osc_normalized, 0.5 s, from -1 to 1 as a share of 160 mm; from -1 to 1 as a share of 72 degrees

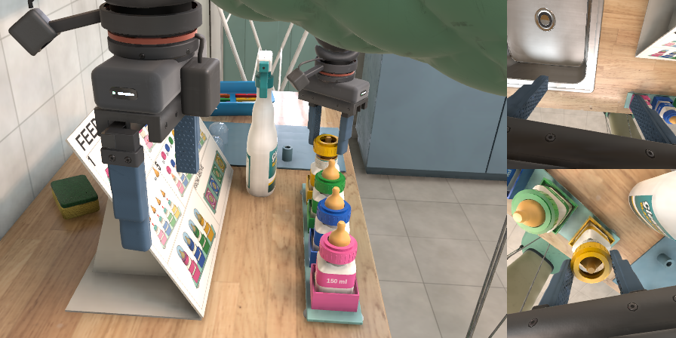R 521 27 1036, 0 -1 -100, 88 -47 0, 49. L 633 527 1207, 0 0 -100, 0 -100 0, 110. Base. Camera 492 874 1430, 17 -86 -48, -98 -20 2

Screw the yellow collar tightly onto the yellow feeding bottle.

[-0.003, 0.002, -0.109, 0.000, 0.000, 0.000, 0.27, -0.002, -0.002, 0.002, 0.000, 0.000, 0.000, -1.00, 0.000, 0.000, 0.000]
